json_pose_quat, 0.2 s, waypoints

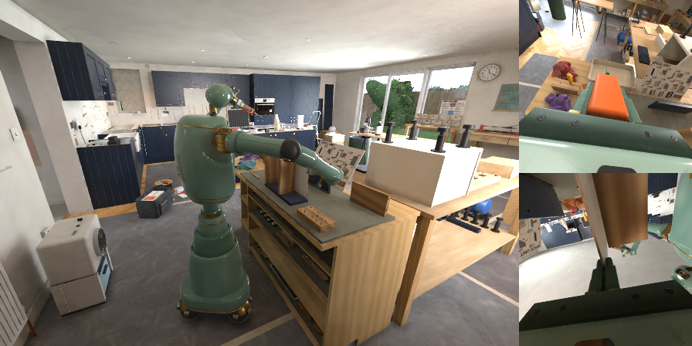R 490 -289 1092, 3 100 2, -100 3 0, 3. L 467 490 1358, 87 0 -49, -2 -100 -2, 42. Base. Camera -244 -1216 1431, 41 85 -32, 90 -43 -1
{"right": {"position": [0.490, -0.289, 1.092], "rotation": [0.514, -0.485, 0.503, 0.497], "gripper": 0.003}, "left": {"position": [0.467, 0.490, 1.358], "rotation": [0.006, -0.863, 0.014, -0.505], "gripper": 0.042}, "base": [0.000, 0.000, 0.000]}

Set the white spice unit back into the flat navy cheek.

{"right": {"position": [0.490, -0.290, 1.091], "rotation": [0.517, -0.483, 0.500, 0.499], "gripper": 0.000}, "left": {"position": [0.467, 0.490, 1.359], "rotation": [0.006, -0.863, 0.014, -0.506], "gripper": 0.032}}
